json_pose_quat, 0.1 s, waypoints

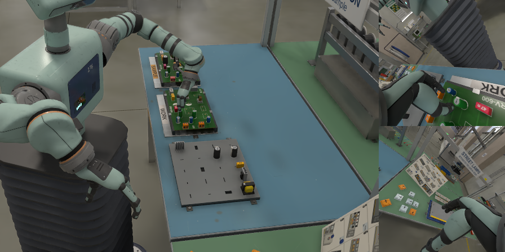R 365 -434 423, 0 0 -100, 100 0 0, 81, tips 13 -10 103, 18 89 104, 3 90 105. L 263 422 75, 0 0 -100, 4 100 0, 16, tips 13 -19 104, 13 -59 106, 6 -36 62. Base. Camera 635 -942 1040, -19 78 -60, 96 27 4
{"right": {"position": [0.365, -0.434, 0.423], "rotation": [0.001, 0.707, 0.707, 0.000], "gripper": 0.081, "thumb": [0.013, -0.010, 0.103], "index": [0.018, 0.089, 0.104], "middle": [0.003, 0.090, 0.105]}, "left": {"position": [0.263, 0.422, 0.075], "rotation": [0.001, -0.019, -1.000, 0.000], "gripper": 0.016, "thumb": [0.013, -0.019, 0.104], "index": [0.013, -0.059, 0.106], "middle": [0.006, -0.036, 0.062]}, "base": [0.000, 0.000, 0.000]}

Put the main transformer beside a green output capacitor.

{"right": {"rotation": [-0.001, 0.707, 0.707, 0.000]}, "left": {"position": [0.282, 0.404, 0.078], "rotation": [0.002, -0.020, -1.000, -0.002], "gripper": 0.017, "thumb": [0.013, -0.017, 0.104], "index": [0.013, -0.062, 0.106], "middle": [0.006, -0.037, 0.062]}}
